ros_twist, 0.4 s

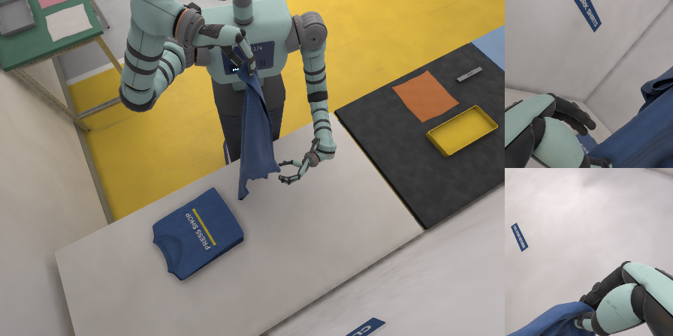R 419 -43 1632, 38 48 -79, 40 68 61, 0, tips 10 31 105, 18 39 104, 3 39 105. L 448 56 1086, -21 -98 -4, -98 21 0, 39, tips 13 -16 104, 18 -66 105, 3 -69 105. Base. Camera 792 -96 2051, -36 4 -93, 18 98 -3

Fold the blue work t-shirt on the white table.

right_twist: {linear: {x: 0.000, y: 0.000, z: 0.000}, angular: {x: 0.00, y: 0.00, z: 0.00}}
right_gripper: {position: 0.000}
right_thumb: {thumb_x: 0.000, thumb_y: 0.000, thumb_z: 0.000}
right_index: {index_x: 0.000, index_y: 0.000, index_z: 0.000}
right_middle: {middle_x: 0.000, middle_y: 0.000, middle_z: 0.000}
left_twist: {linear: {x: -0.018, y: -0.063, z: 0.001}, angular: {x: 0.00, y: 0.00, z: 0.00}}
left_gripper: {position: 0.050}
left_thumb: {thumb_x: 0.000, thumb_y: 0.000, thumb_z: 0.000}
left_index: {index_x: 0.000, index_y: 0.000, index_z: 0.000}
left_middle: {middle_x: 0.000, middle_y: 0.000, middle_z: 0.000}
cmd_vel: {linear: {x: 0.000, y: 0.000}, angular: {z: 0.000}}
